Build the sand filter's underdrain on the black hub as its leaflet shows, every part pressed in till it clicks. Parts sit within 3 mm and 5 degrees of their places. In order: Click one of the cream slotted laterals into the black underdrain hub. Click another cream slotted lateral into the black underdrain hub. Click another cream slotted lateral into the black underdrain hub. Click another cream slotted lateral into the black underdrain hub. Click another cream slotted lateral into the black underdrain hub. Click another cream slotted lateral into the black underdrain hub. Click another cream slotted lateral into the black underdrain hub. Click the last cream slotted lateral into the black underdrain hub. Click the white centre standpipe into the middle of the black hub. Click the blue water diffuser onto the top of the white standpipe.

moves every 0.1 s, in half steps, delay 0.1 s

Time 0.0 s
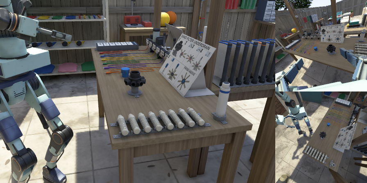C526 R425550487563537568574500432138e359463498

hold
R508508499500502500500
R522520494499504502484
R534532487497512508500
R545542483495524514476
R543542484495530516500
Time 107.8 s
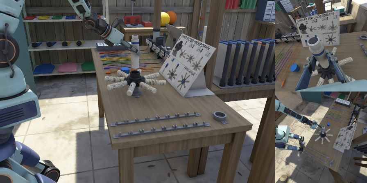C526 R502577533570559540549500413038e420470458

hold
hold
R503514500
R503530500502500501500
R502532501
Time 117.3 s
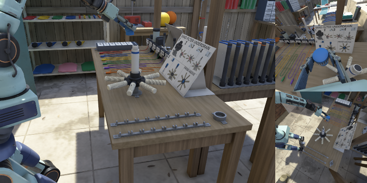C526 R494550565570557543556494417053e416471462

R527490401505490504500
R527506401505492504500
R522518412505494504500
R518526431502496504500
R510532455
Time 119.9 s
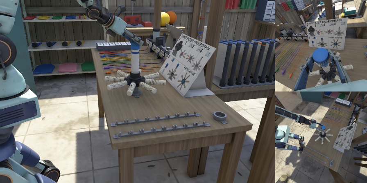C526 R502563533563557552563500423053e421464444

R500536500
R502544501
R502548501
hold
R502532501
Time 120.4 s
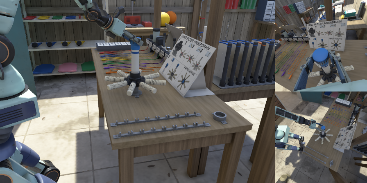C526 R502564533565554553563500423053e423465444

R502514501
R502504501
R502496501
R502494501
hold
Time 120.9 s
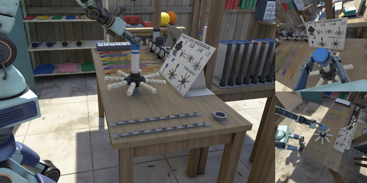C526 R502564533563558552563500423053e421465443

hold
R502494501500500500519
hold
hold
hold
hold
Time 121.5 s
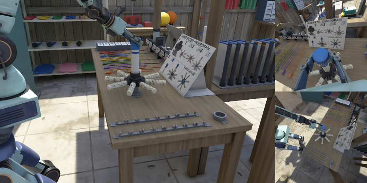C526 R502564533563558552563500423053e421464443

hold
hold
hold
Re495500504
hold
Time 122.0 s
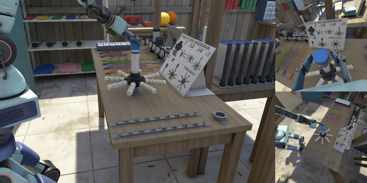C526 R502563533563558552563500423072e421464443

Re490500507
R498498496
R484486488
R472474474
R454456462
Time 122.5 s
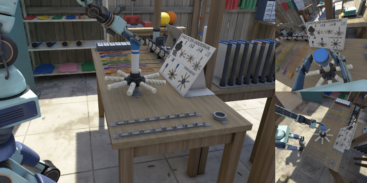C526 R501562532563558552563500423072e417463443

R442448453
R439446451
R444450455500500500500
R459464468
R477480481
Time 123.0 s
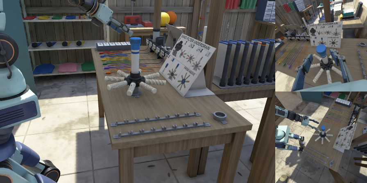C526 R486548520563557552563501423072e400458426

R490494493
hold
R500500500
hold
hold
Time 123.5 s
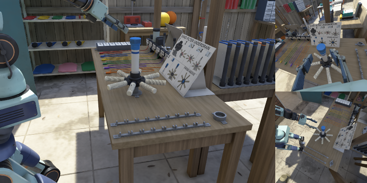C526 R483546517563558552563500423072e396457422

hold
hold
hold
hold
hold
